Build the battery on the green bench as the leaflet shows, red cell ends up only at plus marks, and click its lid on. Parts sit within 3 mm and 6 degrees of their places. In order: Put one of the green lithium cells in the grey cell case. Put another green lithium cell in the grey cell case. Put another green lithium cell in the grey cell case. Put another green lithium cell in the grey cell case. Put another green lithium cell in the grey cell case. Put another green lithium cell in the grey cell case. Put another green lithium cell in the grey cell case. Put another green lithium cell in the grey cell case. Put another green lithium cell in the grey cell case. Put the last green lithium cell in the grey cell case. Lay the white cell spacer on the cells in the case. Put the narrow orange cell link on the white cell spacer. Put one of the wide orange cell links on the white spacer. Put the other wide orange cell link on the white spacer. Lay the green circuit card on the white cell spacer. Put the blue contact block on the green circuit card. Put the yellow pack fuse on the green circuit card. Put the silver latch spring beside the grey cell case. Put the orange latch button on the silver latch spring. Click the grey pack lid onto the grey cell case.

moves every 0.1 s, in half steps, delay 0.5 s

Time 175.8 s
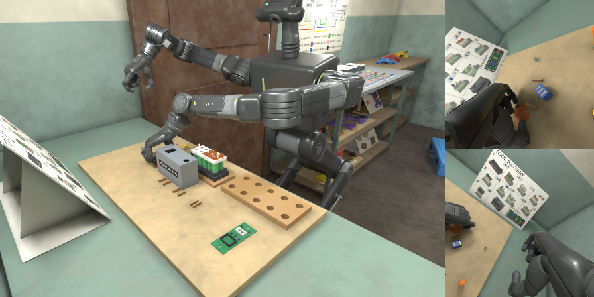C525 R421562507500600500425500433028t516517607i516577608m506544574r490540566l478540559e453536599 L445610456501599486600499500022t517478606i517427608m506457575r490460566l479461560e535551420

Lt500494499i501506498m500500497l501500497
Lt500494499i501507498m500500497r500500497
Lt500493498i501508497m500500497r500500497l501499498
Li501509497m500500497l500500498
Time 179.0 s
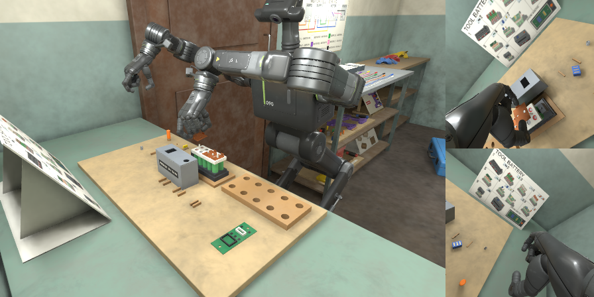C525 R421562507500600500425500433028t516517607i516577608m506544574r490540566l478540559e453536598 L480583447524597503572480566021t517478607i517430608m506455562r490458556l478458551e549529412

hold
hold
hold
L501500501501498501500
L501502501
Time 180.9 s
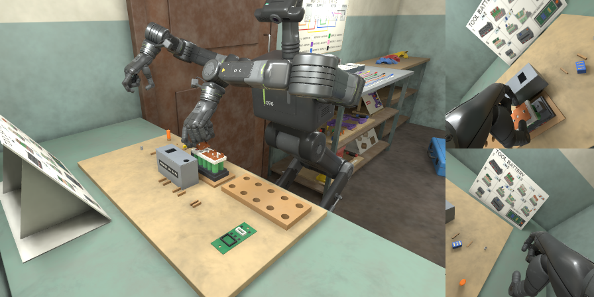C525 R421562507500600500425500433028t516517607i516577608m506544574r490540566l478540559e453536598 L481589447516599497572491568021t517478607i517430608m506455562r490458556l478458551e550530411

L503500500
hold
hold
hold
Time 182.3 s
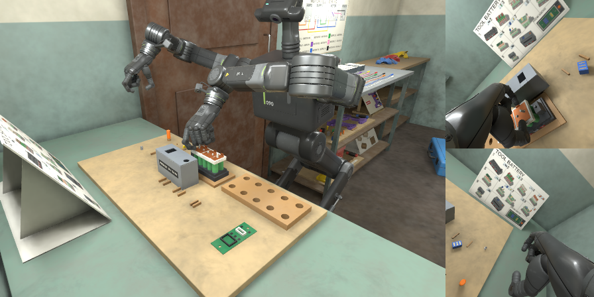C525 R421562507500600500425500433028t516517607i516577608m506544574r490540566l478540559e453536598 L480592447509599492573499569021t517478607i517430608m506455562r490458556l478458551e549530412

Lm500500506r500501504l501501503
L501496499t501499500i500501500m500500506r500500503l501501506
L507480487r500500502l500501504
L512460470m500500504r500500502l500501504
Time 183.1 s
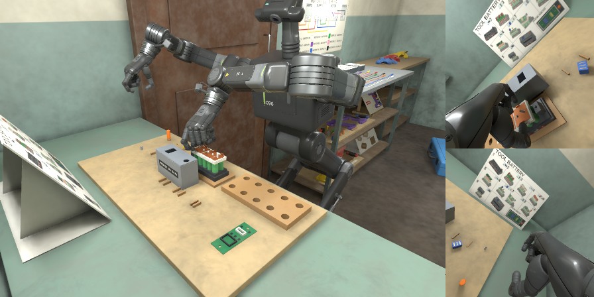C525 R421562507500600500425500433028t516517607i516577608m506544574r490540566l478540559e453536598 L480592447509599492573499569028t516483607i516424608m506456572r490460562l479460557e549530412

L539510393504500501500e588524460
L538510395504500504500e587524467
L538510395504502504500
L540510392506502503500
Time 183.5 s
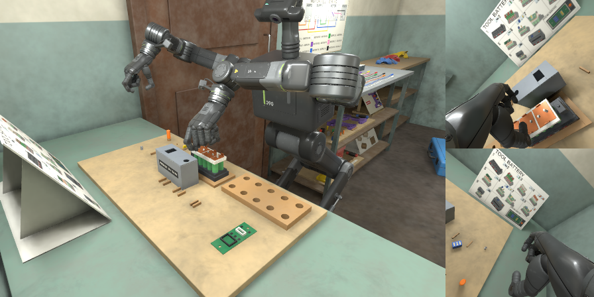C525 R421562507500600500425500433028t516517607i516577608m506544574r490540566l478540559e453536598 L486588431507600494573499568027t516482607i516424608m506456574r490460565l478461559e564530403

L540510392
L539510393504500504500
L539510393504502504500e561518495
L539510393504502504500
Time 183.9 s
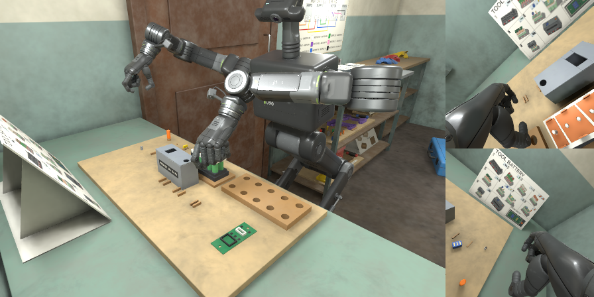C525 R421563507500600500425500433028t516517607i516577608m506544574r490540566l478540559e453536599 L493590409506600497574498567027t516482607i516424608m506456574r490460566l478461559e582535396

L534518407
L527530429504500501500
L516538457
L508544480
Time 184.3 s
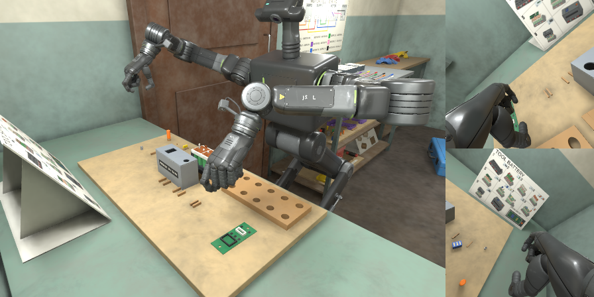C525 R421562507500600500425500433028t516517607i516577608m506544574r490540566l478540559e453536599 L501593387504600501575496566027t516482607i516424608m506456574r490460566l478461559e596540393

L504534496
hold
hold
hold
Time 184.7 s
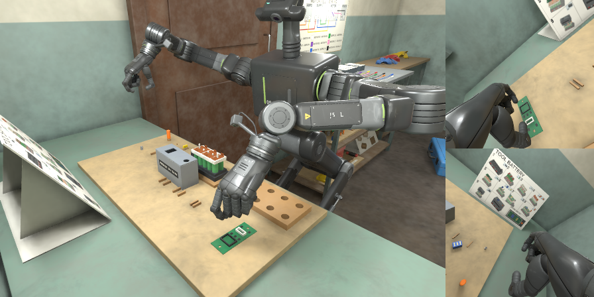C525 R421562507500600500425500433028t516517607i516577608m506544574r490540566l478540559e453535599 L506597373503600504575495566027t516482607i516424608m506456574r490460566l478461559e601543393

hold
hold
L500498503
hold
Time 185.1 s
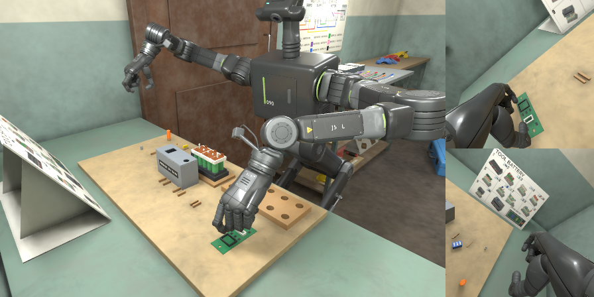C525 R421562507500600500425500433028t516517607i516577608m506544574r490540566l478540559e453535599 L506603371503600504575495566027t516482607i516424608m506456574r490460566l478461559e602546393

hold
hold
hold
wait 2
L500514500
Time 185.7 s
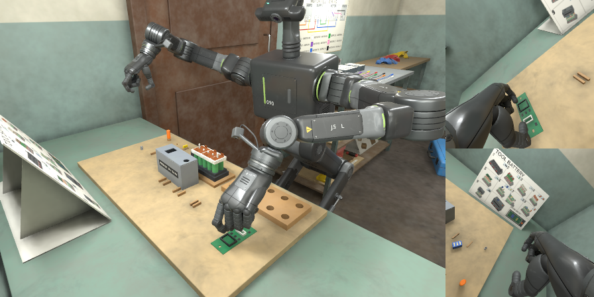C525 R421562507500600500425500433028t516517607i516577608m506544574r490540566l478540559e453535599 L506603372503600504575495566027t516482607i516424608m506456574r490460566l478461559e602546393

L501530499497500500500
L503538500
L501530501e496506499
L501518501
hold
Li500499500
Lt500497500i500503500
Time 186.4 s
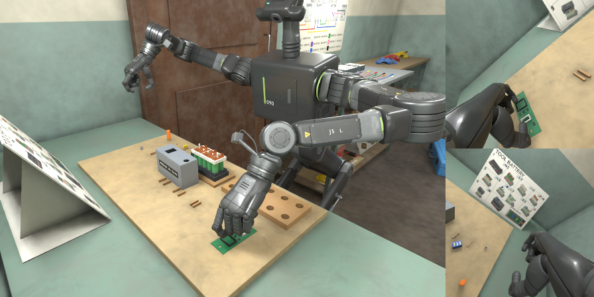C525 R421562507500600500425500433028t516517607i516577608m506544574r490540566l478540559e453535599 L506607372503600503575496566027t516482607i516424608m506456574r490460566l478461559e602548393

Lt501495500i501505500
hold
Li500505500
Li501505500
Lt499502499i500505500
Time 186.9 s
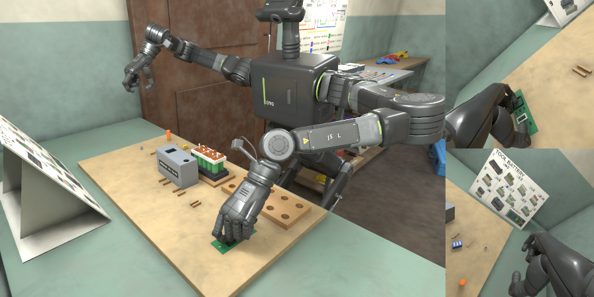C525 R421562507500600500425500433028t516517607i516577608m506544574r490540566l478540559e453536599 L506610372503600502575497566027t516482607i516425608m506456574r490460566l478461559e601549392

Li500501500
Lt500498499i500502499m500500499r500500499
Lt500496499i500502498m500500497r500500498l501500498
Lt501495499i501504498r500500497
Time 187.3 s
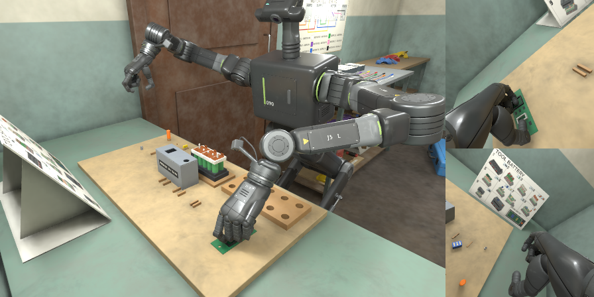C525 R421562507500600500425500433028t516517607i516577608m506544574r490540566l478540559e453536599 L506610372503600502575496566019t517477607i517431608m506456574r490460566l478461559e601549392

Lt500495499i501506498m500500497r500500497l501500497
Li501507498m500500497r500500497
Lt499494498i501508497m500500497r500500497l500500498
Lt500494498m500500497r500500497l500500498
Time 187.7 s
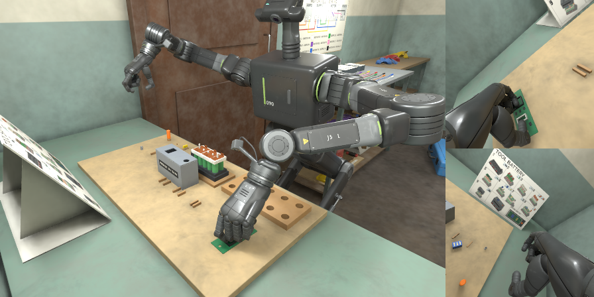C525 R421562507500600500425500433028t516517607i516577608m506544574r490540566l478540559e453536599 L506610372503600502575496566019t517478606i517432608m506456573r490460565l479461559e601549392

L501482504
L500454511i502509497m500500497r500500497l501499498
L495436523501490501500
L491444536503476503500m500500497r500499498l500499498
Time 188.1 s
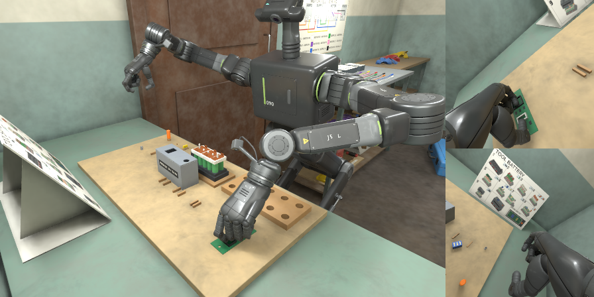C525 R421562507500600500425500433028t516517607i516577608m506544574r490540566l478540559e453536599 L506610372503600502575496566018t517477607i517432608m506456569r490460562l479461556e601549392

L488462547503464503500
L487472554503460503500m500499498r499499499l500499498
L484476560503460503500e458476504
L484478563503460506500
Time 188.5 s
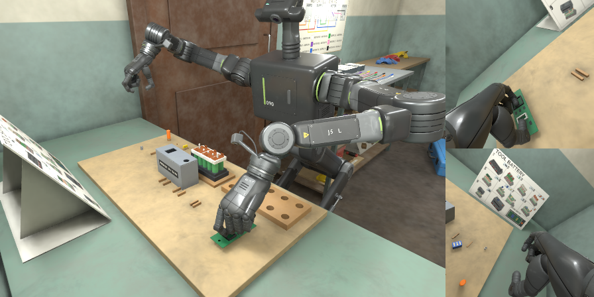C525 R421562507500600500425500433028t516517607i516577608m506544574r490540566l478540559e453536599 L506605373503600503575496567018t517477607i517432608m506456566r491460559l479460554e601547392

L484478563503460506500t500493497m500500499r500499499l500499499
L486480561501460504500
L486478561501462504500
L486478561501460504500i501508497r500498499
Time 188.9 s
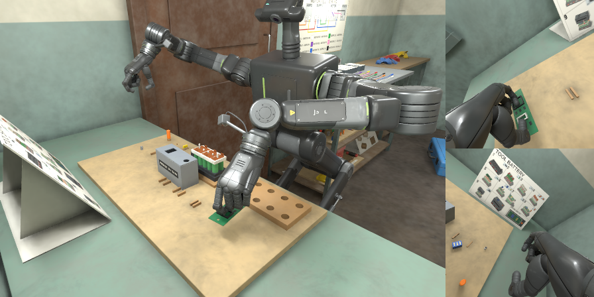C525 R421562507500600500425500433028t516517607i516577608m506544574r490540566l478540559e453536599 L502597384499600505554496584018t517477607i518432608m506455564r490459557l479459551e595542393

L486476561501460504500e437478517
L484478563501460504500e433476521
L484478563501460504500
L486478561500460506500
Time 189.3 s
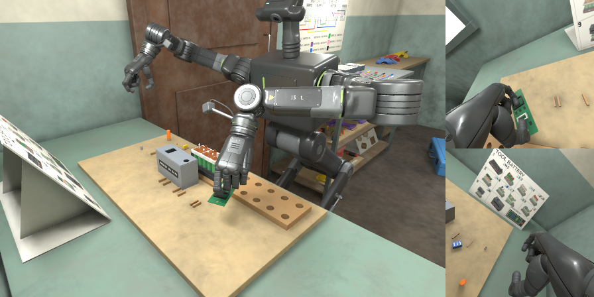C525 R421562507500600500425500433028t516517607i516577608m506544574r490540566l478540559e453536599 L499593397494600506529496596018t517477607i518432608m506455563r490458556l478458551e585539394

L486478561500460506500e434464537
L487480562499462504500e436444547
Re500498500 L486476564499460504500e437434556
L487478562499460504500e442438561
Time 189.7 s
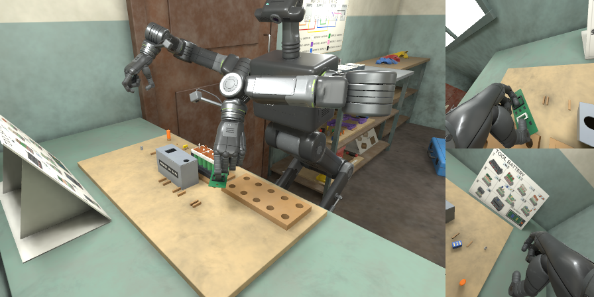C525 R421562507500600500425500433028t516517607i516577608m506544574r490540566l478540559e453536599 L495589409489599504501496600018t517477607i518432609m506455563r490457556l478458550e572535398

L484476560499460504500e443440568
L484478560499462504500e449440573
L486480561499462504500e449450576
L487482560499460504500e453460574
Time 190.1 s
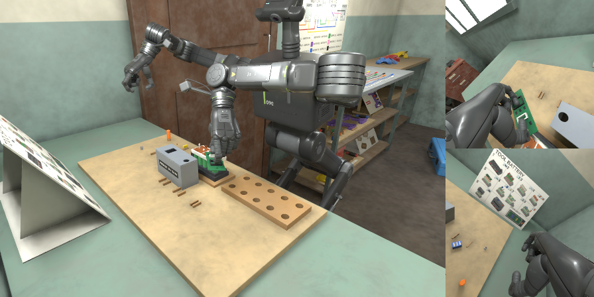C525 R421562507500600500425500433028t516517607i516577608m506544574r490540566l478540559e453536599 L492585422485599499474497596018t517476607i518432609m506455563r490457556l478458550e559526407

L490492551499466504500e460470567
L492504537499474504500e467488549
L495520523499484501500e475496534
L499536513e481498529
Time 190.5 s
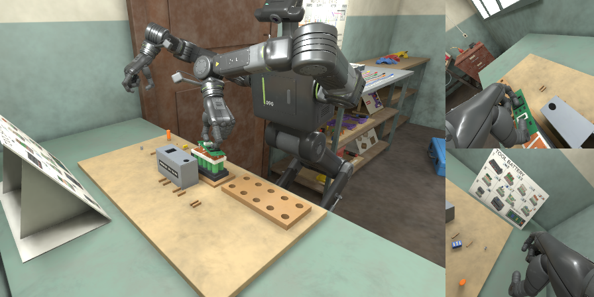C525 R421562507500600500425500433028t516517607i516577608m506544574r490540566l478540559e453536598 L488581434483598493449497586018t517476607i518432609m506455563r490457556l478458550e548514421

L501532504e489490526
L504518501
hold
hold
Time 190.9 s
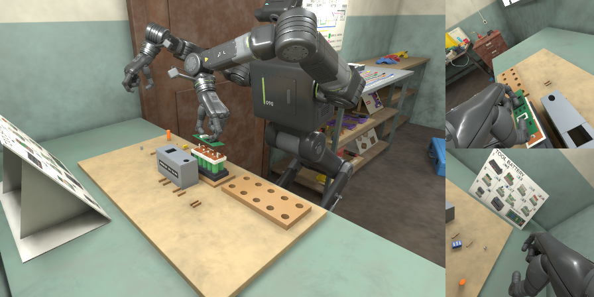C525 R421562508500600500425500433028t516517607i516577608m506544574r490540566l478540559e453536598 L486581441482598489433496575018t517476607i518432609m506455563r490457556l478458550e543510430

hold
hold
hold
hold
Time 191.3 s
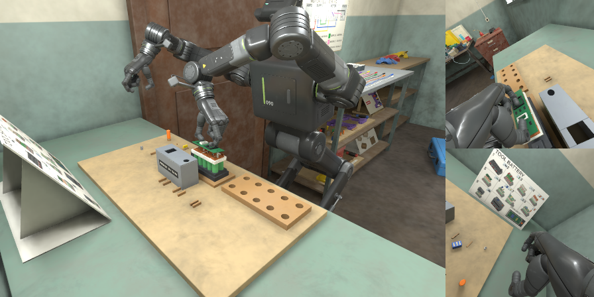C525 R421562507500600500425500433028t516517607i516577608m506544574r490540566l478540559e453535598 L485587442483598489432497574018t517476607i518432609m506455563r490457556l478458550e540509435

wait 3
L501498501
L503502506497500503500e499468541
L504504504495496509500e500444578
L506504500495496509500e503454566
L504504499
L501504496500500500500
L500502494501500499500e494510492
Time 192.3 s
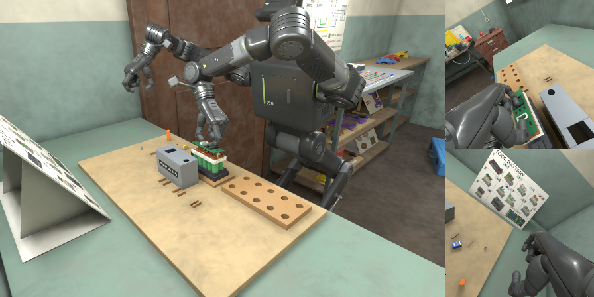C525 R421562507500600500425500433028t516517607i516577608m506544574r490540566l478540559e453536598 L485587442483598489433497574018t517476607i518432609m506455563r490457556l478458550e540509435

L499500496507500493500e492522476
L499500499512500487500e489534465
L500502500514500486500e489534468
L501504499512500487500e490532473
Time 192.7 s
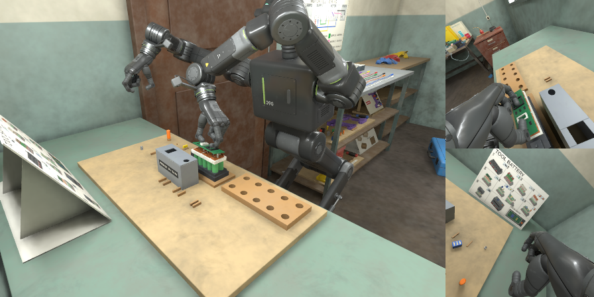C525 R421562508500600500425500433028t516517607i516577608m506544574r490540566l478540559e453536598 L486588443479597485431496573018t517476607i518432609m506455563r490457556l478458550e541501446

L501506499512500487500
L501506499511500488500e488532480
L503502500507500493500
hold
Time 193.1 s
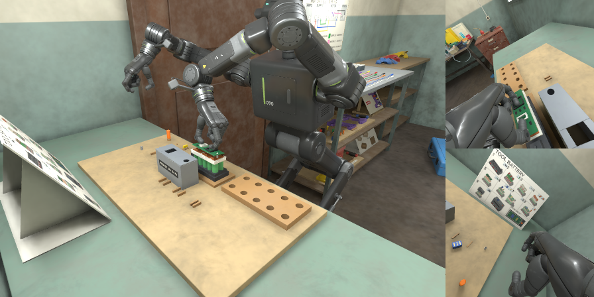C525 R421562507500600500425500433028t516517607i516577608m506544574r490540566l478540559e453536598 L485589442485598491431496572018t517476607i518432609m506455563r490457556l478458550e539507440

hold
hold
Rt501499503i499503505
Rt502492512i498512514
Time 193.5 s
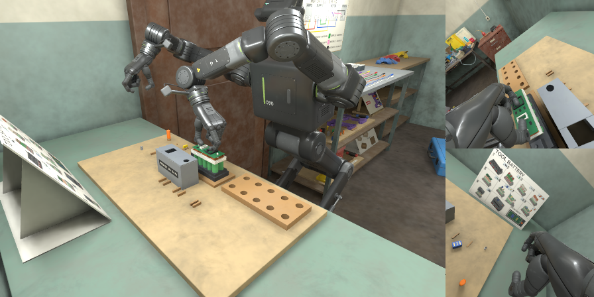C525 R421562507500600500425500433028t516517607i516577608m506544574r490540566l478540559e453535598 L485590442493600498431496572018t517476607i518432609m506455563r490457556l478458550e538511437

Rt501481516i498522515
Rt497475512i500524509
Rt499480505
Rt499489500
Rt500496499
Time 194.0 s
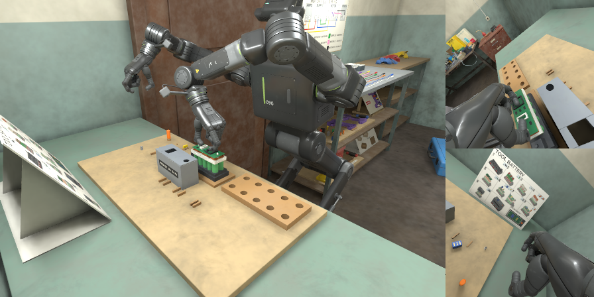C525 R421562507500600500425500433033t517515611i515581615m506544574r490540566l478540559e453535598 L485590442494600499431496572018t517477607i518432608m506455563r490457556l478458550e538512436

hold
hold
Lt499494497i500507497
Lt500498499i500503499
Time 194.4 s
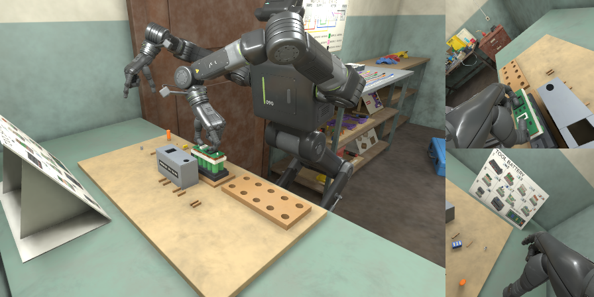C525 R421562507500600500425500433069t516490624i515605624m506544574r490540566l478540559e453535598 L485590442494600499431496572018t517477607i518432608m506455563r490457556l478458550e538512436

Lt500501500i500499500
hold
Lt500503500i500498500
Lt500502500i500498500
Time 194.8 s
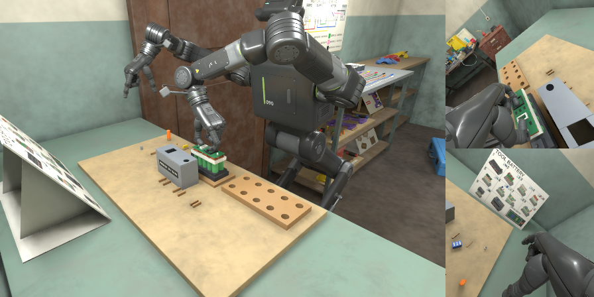C525 R421562507500600500425500433072t516488623i515605624m506544574r490540566l478540559e453535598 L485590442494600499431496572018t517477607i518432608m506455563r490457556l478458550e538512436

Lt500501500
L503498500t500501500i500498500
R504498499t499506502i500494502 L504496499e498512490
R514510486500508500500t499513502i500487502 L507478493500504500500t500502500e509512476
R526526467500518500500t500517501i500483501 L514454486500508500500t499500500i500499500m500501504r500501502l500501501e522498471
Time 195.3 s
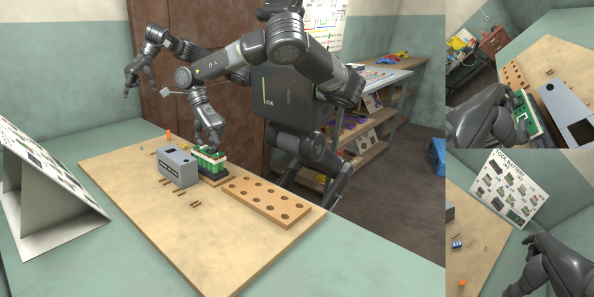C525 R421562507500600500425500433072t516488623i515605624m506544574r490540566l478540559e453535598 L485590442494600499431496572020t517478607i518431608m506455563r490457556l478458550e538512436

R539540451500526500500t500512500 L529446467500518500500t499499500i499499500m500502507r500502506l501502505e543470472
R544546445501530501500t500509500i500490500 L546456450499528499500m500502508r500501504l500502504e560460466
R547550443501532501500t500510500i500489500 L557466438500536497500i499500499m500500506r500503504l500502506e571464458
R547552440500534500500t500514500i500487500 L560470435500538497500m500499505r500502504l500501504
R548554438500534500500i500489500 L558470434500540497500l501500504
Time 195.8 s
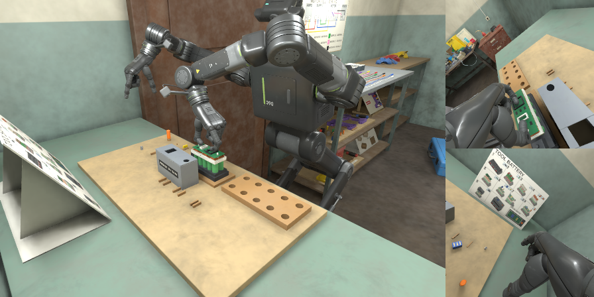C525 R422564506500600500423500436058t515497625i515596626m506544574r490540566l478540559e452534596 L486588442494600500432496573023t517480607i518428608m506455563r490457556l478458550e540513432

R547554440499534501500t500508500i500495500 L557472435500540497500t500499499l501500502
R547552440499534501500t500499500i500497500 L558470434499538499500r500500502
R546550444500534500500t500504499i500492499m500500498r500500499l500500499e492480390 L558472437499538499500l500500501
R540548450500530500500t500502500i500499500m500500501r500499500l500499500 L558470437499538499500r500499501
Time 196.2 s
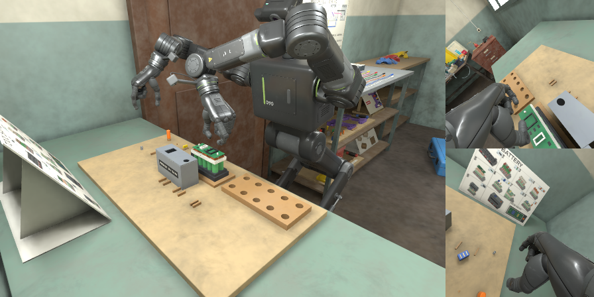C525 R430574495500600501412500453036t515511625i515581625m506544574r490540566l478540559e448528583 L495580432495600501448497585022t516479607i517428608m506457571r490460561l478461556e554505423

R533546457500526500500t500505499i500497499m500499500r500499500 L558470437499538499500r500499501
R523544470500518500500t500501500i500503500m500500501r500500501 L560470435497538497500
R514542486 L558472437497538497500
R506530497 L557472438499538499500
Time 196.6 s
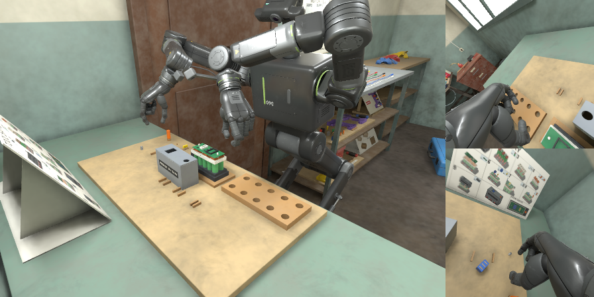C525 R438584484499600500404500473024t515519625i515573625m506544574r490540566l478540559e445525568 L504575420497600501470498595021t516478606i517428607m506456574r490461564l479461559e569504416

Rt500499500 L555472440499538499500
L548474447499534499500
L540478458499526499500e566548486
L525486474499516499500e538538489
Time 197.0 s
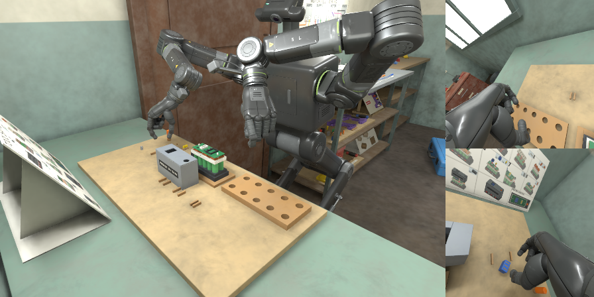C525 R445594475500600501400500490019t515523624i515570625m506543574r490540566l478539559e445524549 L516569407498600501496499600021t516478606i517428607m506456574r490460566l479461560e590506408

hold
hold
hold
hold
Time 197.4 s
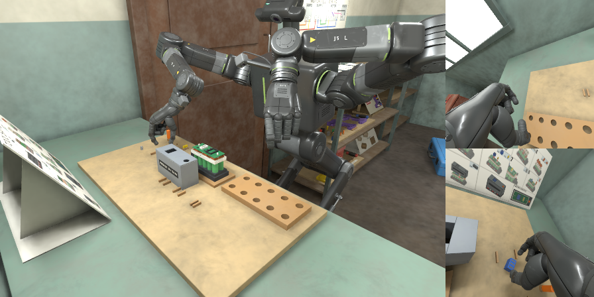C525 R445598474500600501400500491021t515522624i515572625m506544574r490540566l478539559e444526548 L528564393499600501524499597021t516478606i517428607m506456574r490460566l479461560e614516403

R501498501
hold
R499500501
hold
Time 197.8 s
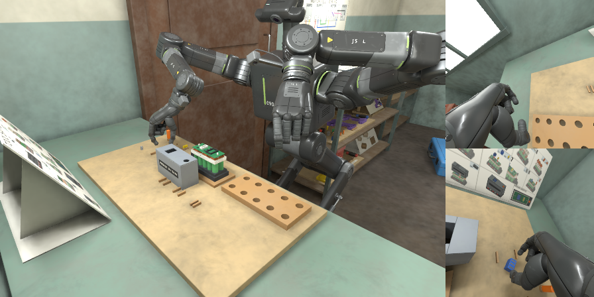C525 R445598474500600501400500491021t515522624i515572625m506544574r490540566l478539559e444527548 L530563391500600501529499596021t516478606i517428607m506456574r490460566l479461560e616519402

hold
hold
hold
hold
hold
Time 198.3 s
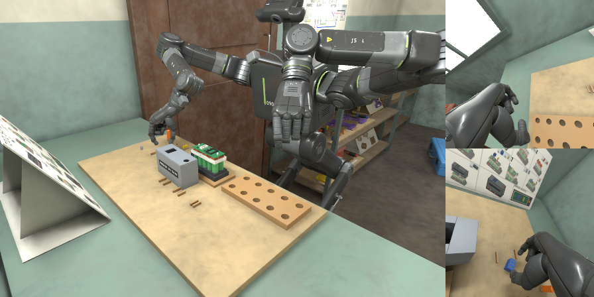C525 R445598474500600501400500491021t515521624i515572625m506544574r490540566l478539559e444527548 L530563391500600500529500596021t516478606i517428607m506456574r490460566l479461560e616519402

R501514501
R501532501e496512493
R503540503e496516487
R501532501e497512492
R501516501
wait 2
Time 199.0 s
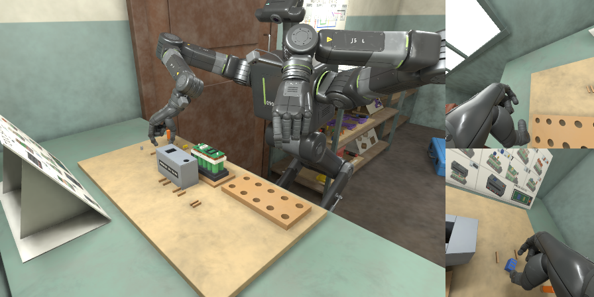C525 R445601474500600501400500491021t515521624i515572625m506544574r490540566l478539559e444528547 L530563391500600500529500596021t516478606i517428607m506456574r490460566l479461560e616519402

Rt500502500i500499500
Rt500504500i500497500
Rt500504500
Rt500504500i500496500
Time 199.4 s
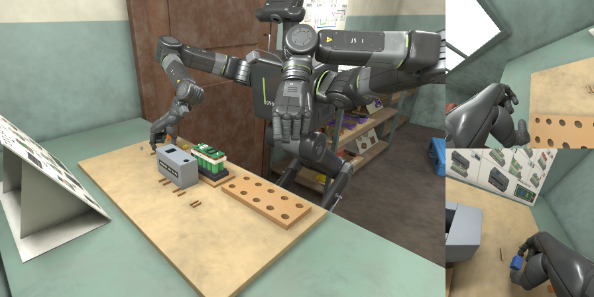C525 R445606474500600501400500491021t515521624i515572625m506544574r490540566l478539559e443530545 L530563391500600500529500596021t516478606i517428607m506456574r490460566l479461560e616518402

Rt500503500
Rt500503500i500496500
Rt500503500
Rt500503500i500496500
Rt500501500i500499500
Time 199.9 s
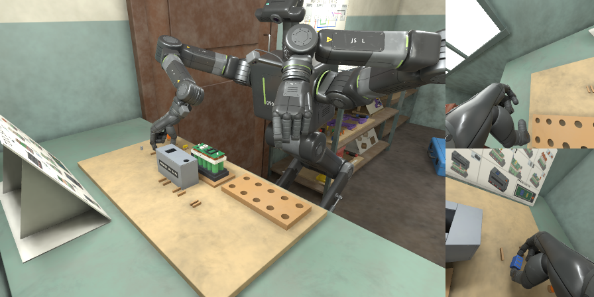C525 R445606474500600501400500491015t515526624i516568625m506544574r490540566l478539559e443530545 L530563391500600500529500596021t516478606i517428607m506456574r490460566l479461560e616518402

Rt500505499i500495499m500500498r500500498l501501499
Rt501510497i501490497m500500497r500500497l501501497
Rm500500497
Rt501511497i502489497m500500497r500500497l501500497
Ri501489497m500500497r500500497
Rm500500497l500500498
Rm500500497r500500497l500500498
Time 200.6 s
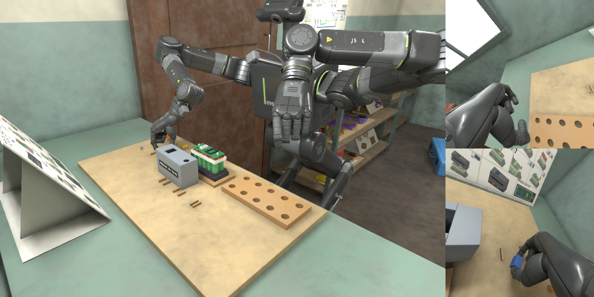C525 R445605474500600501400500491011t515529624i515566625m506544572r490540565l479539558e443530545 L530563391500600500529500596021t516478606i517428607m506456574r490460566l479461560e616518402

hold
Rm500500497r500501497l500501498
R503482500
R506452497m500500497r500501498l500501498
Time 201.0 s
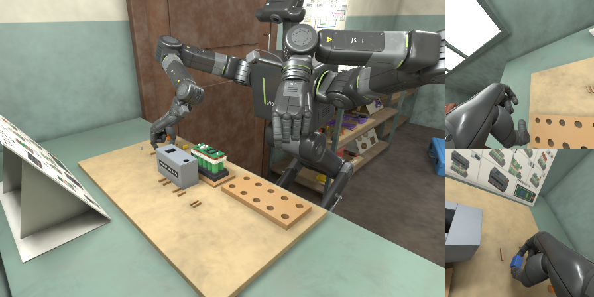C525 R445606474500600501400500491010t515529624i515565625m506544569r490540561l479539555e443530545 L530563391500600500529500596021t516478606i517428607m506456574r490460566l479461560e616518402

R517430488496496501500
R535426475494486503500t500511497m500501498r499501498l500501499
R554438461492476503500e515468481
R568452449490468504500e518468470
R577462441487464504500r500502499e518476461
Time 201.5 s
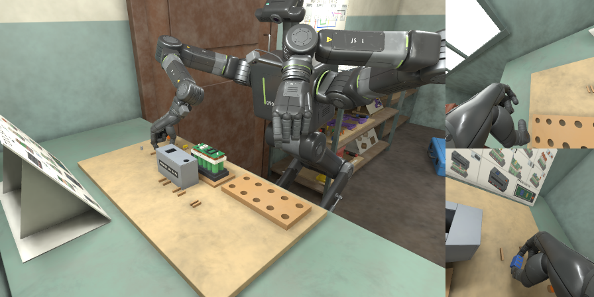C525 R445605474500600501400500491011t515529624i515565625m507544565r490541558l479540553e443529546 L530563391500600500529500596021t516478606i517428607m506456574r490460566l479461560e616518402

R581468439489464503500e516484457
R579468438487464502500e518488456
R582468438486464503500e519488454
R581468439486464500500e516492460
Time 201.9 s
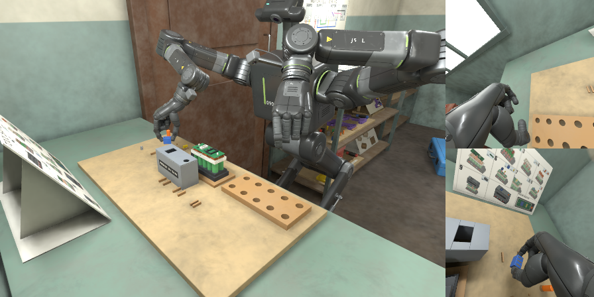C525 R451592469498600497402498483011t515529624i515565625m507545563r490542556l478541551e446523545 L530563391500600500529500596021t516478606i517428607m506456574r490460566l479461560e616518402

R581468439486464500500e518494459
R571472443487468499500e515496464
R561478451487470499500e512500470
R543496467490478499500e507504479
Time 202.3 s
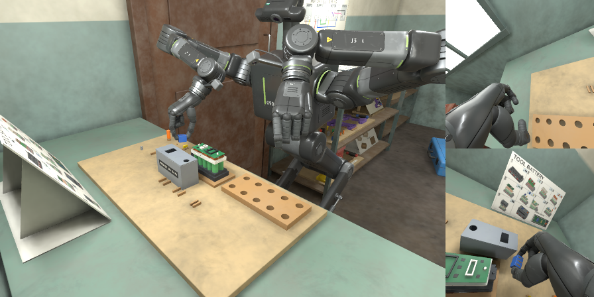C525 R467585456497599489409493459011t515529624i515565625m507545563r490543556l478542551e449519537 L530563391500600501529499596021t516478606i517428607m506456574r490460566l479461560e616518402

R527518484e502512480
R510526496
R503516500
R500502503
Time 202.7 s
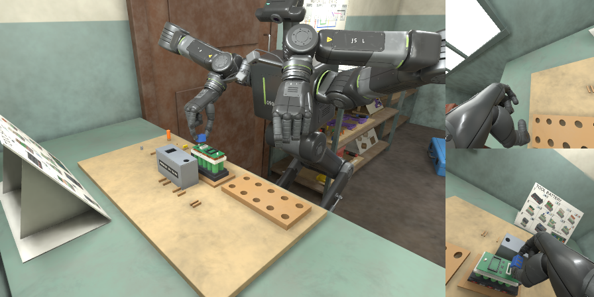C525 R485578442501598479423487438011t515529624i515565625m507545563r490543556l478542551e454517527 L530563391500600500529500596021t516478606i517428607m506456574r490460566l479461560e616518402

hold
hold
hold
hold
